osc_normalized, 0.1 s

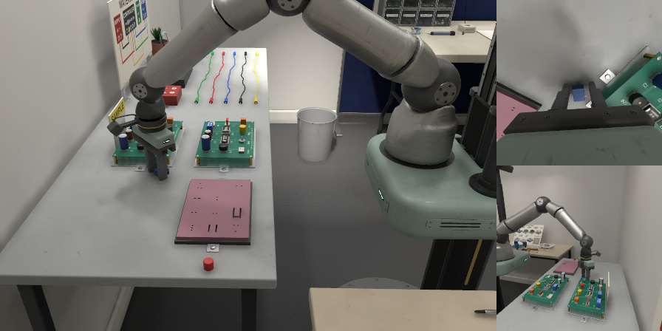R 652 -5 14, 2 -5 -100, 69 -72 5, 37. Base. Camera 409 906 559, 2 -87 -50, -100 -2 0

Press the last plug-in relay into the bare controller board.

[0.000, 0.000, 0.021, -0.005, -0.013, -0.022, 0.33, 0.000, 0.000, 0.000]
